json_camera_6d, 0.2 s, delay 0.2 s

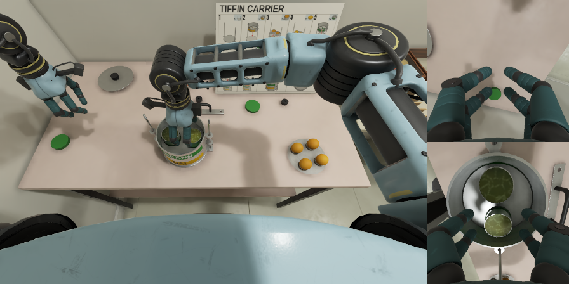R -82 -35 535, 0 45 89, 12 -88 45, 70, tips 19 -43 131, 19 43 131, -19 43 131, -19 -43 131. L -398 -102 520, 0 45 89, 32 85 -43, 17, tips 18 17 131, 19 -17 131, -19 -17 131, -19 17 131. Base. Head 0 63. Camera 579, 0 -45 -89
{"right": {"position": [-0.082, -0.035, 0.535], "rotation": [-0.993, -0.109, 0.051, 0.120, -0.884, 0.452], "gripper": 0.070, "thumb": [0.019, -0.043, 0.131], "index": [0.019, 0.043, 0.131], "middle": [-0.019, 0.043, 0.131], "ring": [-0.019, -0.043, 0.131]}, "left": {"position": [-0.398, -0.102, 0.520], "rotation": [0.949, -0.282, 0.144, 0.317, 0.847, -0.428], "gripper": 0.017, "thumb": [0.018, 0.017, 0.131], "index": [0.019, -0.017, 0.131], "middle": [-0.019, -0.017, 0.131], "ring": [-0.019, 0.017, 0.131]}, "base": [0.000, 0.000, 0.000], "head": [0.000, 1.098]}

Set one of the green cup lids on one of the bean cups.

{"right": {"position": [-0.056, -0.088, 0.471], "rotation": [-0.791, -0.547, 0.275, 0.612, -0.704, 0.361], "gripper": 0.071, "thumb": [0.019, -0.043, 0.131], "index": [0.019, 0.044, 0.131], "middle": [-0.019, 0.044, 0.131], "ring": [-0.019, -0.044, 0.131]}, "left": {"position": [-0.398, -0.102, 0.520], "rotation": [0.949, -0.282, 0.145, 0.317, 0.847, -0.427], "gripper": 0.017, "thumb": [0.018, 0.017, 0.131], "index": [0.019, -0.017, 0.131], "middle": [-0.019, -0.017, 0.131], "ring": [-0.019, 0.018, 0.131]}, "base": [0.000, 0.000, 0.000], "head": [-0.001, 1.095]}
